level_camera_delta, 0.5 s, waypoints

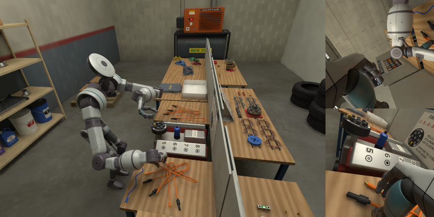R -63 1089 956, -5 99 10, 61 -5 79, 35, tips 21 30 153, 33 85 155, 9 86 155. L -102 717 1112, 88 15 -44, 45 0 89, 50, tips 21 -23 153, 33 -93 154, 9 -93 155. Base. Camera 1148, -2 52 85, 100 4 0

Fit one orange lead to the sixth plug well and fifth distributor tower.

R479534520500487501499t501500499i500500500m500500499 L500500500500500500499t500500500i500500500m500500500 B500500500
